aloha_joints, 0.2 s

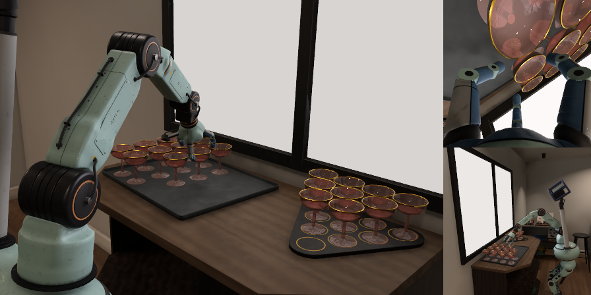R joints -26 33 83 7 22 -17, 611 333 129, 47 34 -82, 66 48 58, 89, tips 0 -32 147, 53 31 147, -55 32 147. Torso joints 254. Base. Camera -383 -818 581, 67 69 -28, 72 -70 2
[-0.458, 0.572, 1.453, 0.120, 0.377, -0.292, 0.63, 0.000, -0.032, 0.147, 0.053, 0.031, 0.147, -0.055, 0.032, 0.147, 0.254, 0.000, 0.000, 0.000]

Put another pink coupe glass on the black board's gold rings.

[-0.461, 0.643, 1.395, 0.119, 0.361, -0.290, 0.63, 0.000, -0.032, 0.147, 0.053, 0.031, 0.147, -0.055, 0.032, 0.147, 0.254, 0.000, 0.000, 0.000]
